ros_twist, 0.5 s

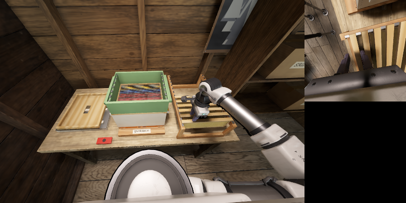R 556 -260 231, 0 0 -100, 100 -1 0, 33. Base. Camera 248 -4 732, 65 -4 -76, -5 -100 0

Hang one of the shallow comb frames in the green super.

twist: {linear: {x: 0.001, y: -0.129, z: -0.018}, angular: {x: 0.00, y: 0.00, z: 0.00}}
gripper: {position: 0.033}
cmd_vel: {linear: {x: 0.000, y: 0.000}, angular: {z: 0.000}}
